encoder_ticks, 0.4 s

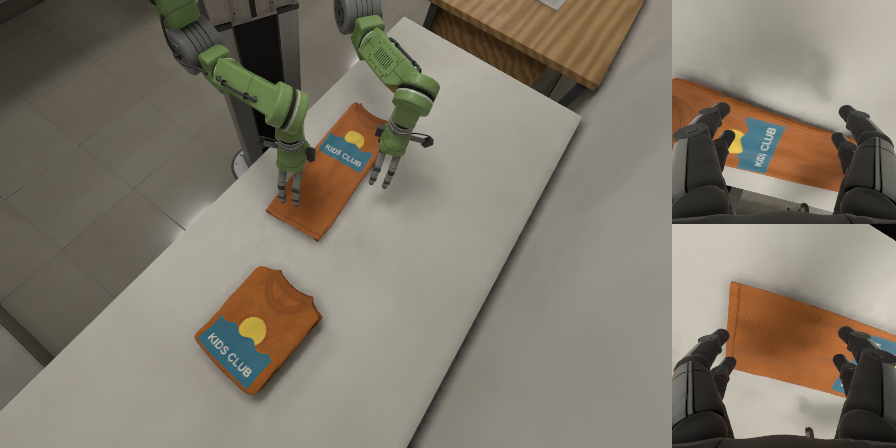R joints -17 -23 37 93 133 130 12, 391 -102 892, 5 2 -100, -74 67 -2, 122, tips 19 -69 147, 18 69 146, -18 69 147, -18 -69 146. L joints -9 -15 47 70 134 131 -81, 452 133 892, -3 -3 -100, 73 -68 -1, 122, tips 19 70 147, 18 -69 147, -18 -69 147, -18 69 147. Torso joints 813. Base. Camera 776 -266 1622, -28 24 -93, 49 87 8
1859,1786,2464,3108,3565,3532,2182,122,19,-69,147,18,69,146,-18,69,147,-18,-69,146,1950,1882,2583,2842,3577,3537,1123,122,19,70,147,18,-69,147,-18,-69,147,-18,69,147,813,0,0,2048

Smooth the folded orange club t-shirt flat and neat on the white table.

1751,1766,2427,3170,3565,3527,2442,122,19,-69,147,18,69,146,-18,69,146,-18,-69,146,1903,1859,2601,2841,3582,3539,1027,122,19,69,147,18,-68,147,-18,-68,147,-18,68,147,813,0,0,2048
